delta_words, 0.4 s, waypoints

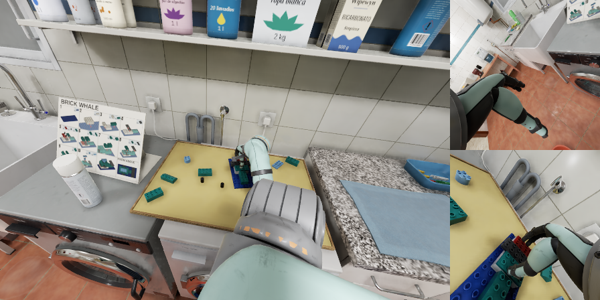R 103 508 577, -2 99 11, -19 -12 97, 56, tips 13 5 104, 20 73 105, 5 73 105. L -524 336 -16, 0 100 0, 91 0 -41, 81, tips 13 10 103, 18 -89 104, 3 -90 105. Base. Head -66 36. Camera 1431, 4 61 79, 100 -7 0

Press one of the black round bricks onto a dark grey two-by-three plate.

R left 30 near 40 tipnear 3 ccw 13 tipright 1 close 13t500507500i500492500m500493500 L left 1 down 1 near 1 tipaway 0 B500500500
